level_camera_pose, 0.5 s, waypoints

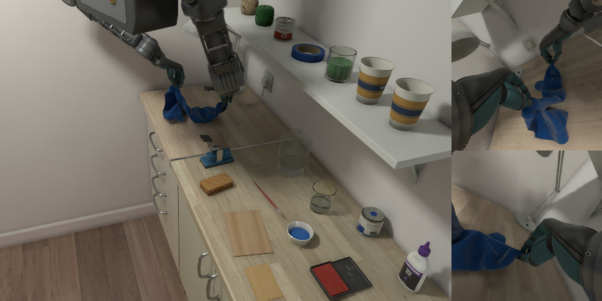R 41 858 1606, 2 97 26, 7 -26 96, 3, tips 15 37 124, 21 54 126, 4 55 125, -12 55 122. L -174 786 1600, 7 100 4, -77 8 -63, 0, tips 17 -47 123, 21 -64 124, 4 -52 126, -13 -53 121. Base. Camera 958, 3 57 82, 100 -6 0
R510714651502597526507474596003t500500500i500500500m500500500r500500500 L456697650507600504423508437000t500500500i500500500m500500500r500500500 B500500500

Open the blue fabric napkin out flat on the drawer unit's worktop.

R510709641502597526507474596023t500489500i500512499m500512500r500512500 L463688651508599506426510433000t498499500m500503499
